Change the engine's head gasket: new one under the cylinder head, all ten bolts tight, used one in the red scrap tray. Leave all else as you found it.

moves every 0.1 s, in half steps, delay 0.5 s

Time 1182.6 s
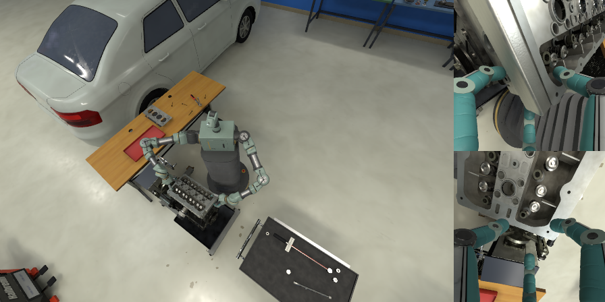C559 R344880396500600495430497429066t500459647i536521647m464521647e307811458 L435911370427565522445426539075t500545646i539477646m461477646e537855392

R495506490508498495500t500495500i504502500m496502500 L502496502500502500500
R488518479515496490500t500487500i511506500m489506500 L502496500500504500500
R483526470523494486500t500479500i518510500m482510500 L502496498498506500500
R483528468524494483500t500479500i519511500m481511500 L502498498498508500500
R483528468522494484500t500486499 L502498498498508500500
R483528468523494486500 L504496500500506498500
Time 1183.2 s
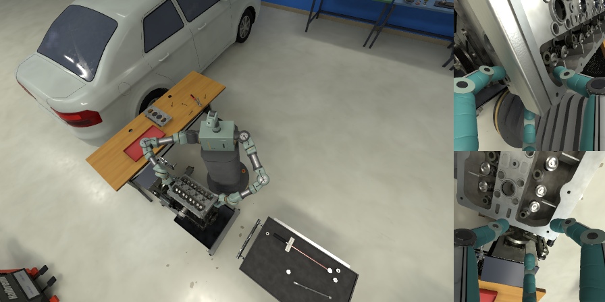C559 R344880396500600495430497429066t500459647i536521647m464521647e307811458 L435911370427565522445426539075t500545646i539477646m461477646e537855392

R481526470523494486500e525518431 L504496500500506498500
R481526470523494486500e530518424 L504496500500506498500
R481528468523494486500e534524424 L502498500
R483528468523494486500
